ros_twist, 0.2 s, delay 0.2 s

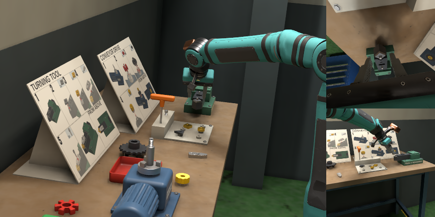R 585 -417 102, 13 -55 -83, 97 25 -2, 44. Camera 85 1523 643, 30 -91 -29, -94 -33 7

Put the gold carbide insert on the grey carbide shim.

twist: {linear: {x: -0.017, y: 0.115, z: -0.009}, angular: {x: 0.00, y: 0.00, z: 0.75}}
gripper: {position: 0.047}
